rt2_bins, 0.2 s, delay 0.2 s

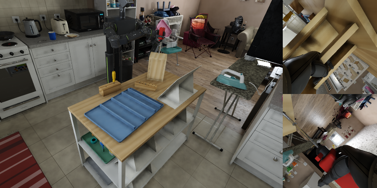R 594 70 1229, 95 32 -5, -32 94 -11, 30, tips 12 -1 106, 22 45 100, 4 38 100, -12 39 99, -24 48 90. L 618 72 934, 96 28 -1, -28 95 11, 0, tips 16 -64 75, 20 -49 101, 5 -30 74, -9 -20 59, -24 -89 85. Base. Camera 1511 -1262 1646, -54 62 -57, 72 69 7

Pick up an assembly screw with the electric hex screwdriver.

0 128 128 127 128 128 128 207 128 128 128 128 128 128 128 128 128 128 128 128 128 128 128 128 128 128 128 128 128 255 128 128 128 128 128 128 128 128 128 128 128 128 128 128 128 128 128 128
